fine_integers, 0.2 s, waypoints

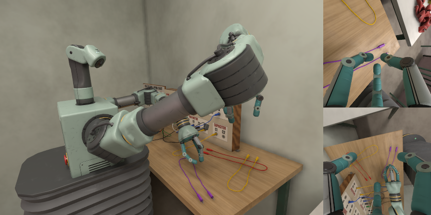R 448 -337 1150, 5 -5 -100, -74 67 -7, 96, tips 0 -56 147, 48 28 146, -48 28 146. L 405 -190 927, -2 -63 -78, -1 -78 63, 19, tips 0 17 147, 15 -9 147, -15 -9 146. Base. Camera -65 -705 1330, 49 84 -24, 85 -52 -6
44792,-33738,114996,-12676,28472,-947,9551,0,-5594,14654,4846,2799,14649,-4786,2781,14624,40518,-19000,92703,24657,-229,-233,1859,0,1686,14655,1520,-889,14664,-1507,-871,14648,0,0,0

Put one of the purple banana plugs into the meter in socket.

44788,-33730,114997,-12677,28471,-950,9568,0,-5647,14635,4856,2794,14642,-4834,2838,14631,39020,-23994,89564,24501,-2192,-830,1881,0,1668,14649,1529,-914,14723,-1511,-905,14731,7,2,-5
